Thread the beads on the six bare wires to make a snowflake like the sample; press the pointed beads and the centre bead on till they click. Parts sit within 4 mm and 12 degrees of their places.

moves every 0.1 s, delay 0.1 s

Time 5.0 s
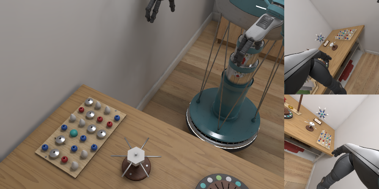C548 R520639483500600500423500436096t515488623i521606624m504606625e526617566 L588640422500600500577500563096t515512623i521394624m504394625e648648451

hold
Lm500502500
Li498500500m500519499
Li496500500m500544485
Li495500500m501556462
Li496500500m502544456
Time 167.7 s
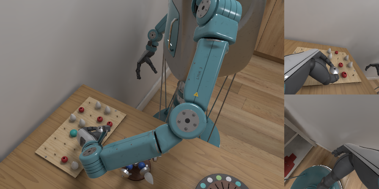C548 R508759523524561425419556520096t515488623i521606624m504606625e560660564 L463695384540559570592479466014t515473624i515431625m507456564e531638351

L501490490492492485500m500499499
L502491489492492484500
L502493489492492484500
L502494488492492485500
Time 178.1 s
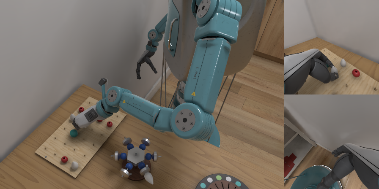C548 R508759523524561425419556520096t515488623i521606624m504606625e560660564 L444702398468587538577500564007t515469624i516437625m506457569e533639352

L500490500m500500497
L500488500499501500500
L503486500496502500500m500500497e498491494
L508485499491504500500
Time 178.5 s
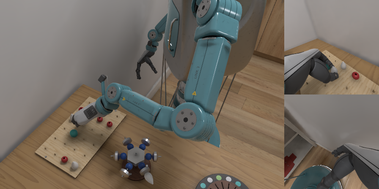C548 R508759523524561425419556520096t515488623i521606624m504606625e560660564 L444697398468588536578502563008t515469624i516437625m506456566e533637350

L514486498487505501500m500500497
L519488497485506501500
L523490496484507501500
L525492496483508501500m500499499
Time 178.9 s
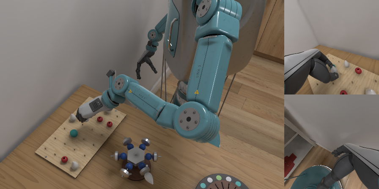C548 R508759523524561425419556520096t515488623i521606624m504606625e560660564 L452691396469593520583516553008t515469624i516437625m506456563e535633347

L525493495482508502500
L526495495483508502500
L525495495483507501500
L526497495483507501500
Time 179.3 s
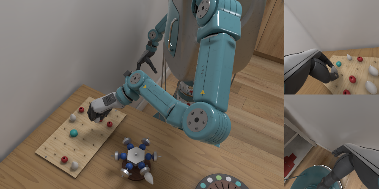C548 R508759523524561425419556520096t515488623i521606624m504606625e560660564 L462689393468595502587529540008t515469624i516437625m506456563e539631345

L526497495483507501500
L526498495482507501500
L526498495482507501500e508495497
L526499495483508501500
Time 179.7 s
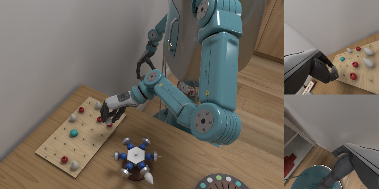C548 R508759523524561425419556520096t515488623i521606624m504606625e560660564 L474687390464591478590540519008t515469624i516437625m506456563e545629343

L526500495483508502500
L526500494483507502500
L526500494483507501500
L526501494483507501500
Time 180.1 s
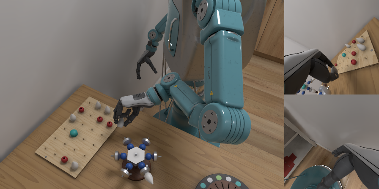C548 R508759523524561425419556520096t515488623i521606624m504606625e560660564 L485687387458582461589545498008t515469624i516437625m506456563e550627342

L526502494482507501500
L527502494482507501500
L527502494483507501500
L526503493483507502500
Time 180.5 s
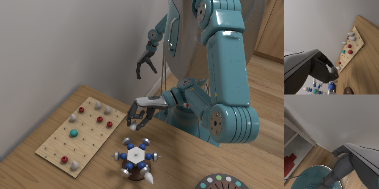C548 R508759523524561425419556520096t515488623i521606624m504606625e560660564 L496687383451569446587543476008t515469624i516437625m506456563e555626341

L526504493483507502500
L525505492483507501500
L522507492484506501500
L517508493487505501500
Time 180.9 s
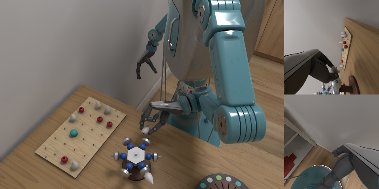C548 R508759523524561425419556520096t515488623i521606624m504606625e560660564 L505688380444554437583538459008t515469624i516437625m506456563e558626341

L511507496491504501500
L505504498496502500500
hold
Lt502489497m500499500
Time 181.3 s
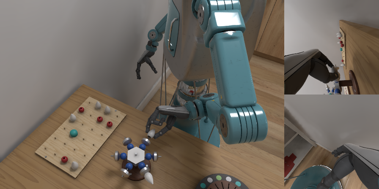C548 R508759523524561425419556520096t515488623i521606624m504606625e560660564 L509690378440547435580534451008t515469624i516437625m506456563e559627342

hold
hold
hold
L499500499
